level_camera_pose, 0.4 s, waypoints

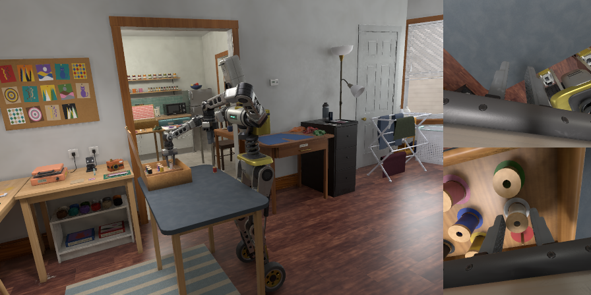R -429 533 1981, 0 100 0, 90 0 43, 38. L -84 295 1544, 0 100 0, 36 0 93, 26. Base. Camera 1416, -2 21 98, 100 7 0
R393633745500600500590500543038 L479574636500600500536500593026 B500500500

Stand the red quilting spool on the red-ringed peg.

R393631745
